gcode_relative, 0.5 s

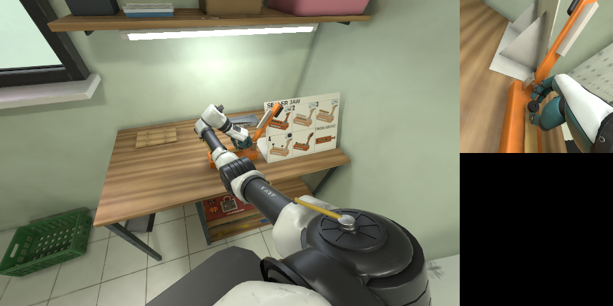R 519 -431 883, -8 -11 -99, -60 -79 14, 26, tips 10 26 124, 24 67 125, 5 67 125, -10 43 56, -22 42 51. Base. Head -34 45. Camera 77 -49 1449, 56 -39 -73, -56 -83 2

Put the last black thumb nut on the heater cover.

G91 G1 X-0.5 Y0.8 Z0.8 A0.0 B0.0 C0.0 S33.3
M100 (thumb) 3.8 -0.4 1.0
M100 (index) 0.1 1.1 0.0
M100 (middle) 1.0 1.2 0.0
M100 (ring) 0.1 -1.8 5.5
M100 (little) 0.3 -2.3 6.4
